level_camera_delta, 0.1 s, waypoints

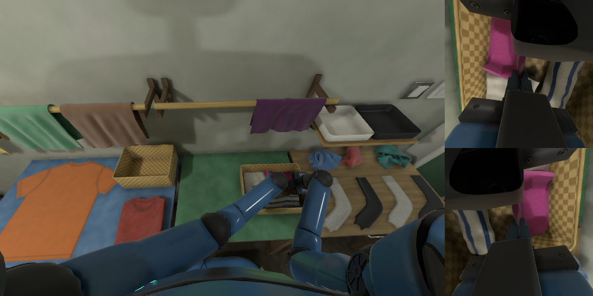R 339 806 396, -23 91 34, -5 -36 93, 6. L 258 806 392, 19 91 36, 5 36 -93, 9. Base. Head -3 52. Camera 1626, 0 78 62, 100 0 0

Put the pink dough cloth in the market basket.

R500499501500500500506 L499500501501500500510 B500500500
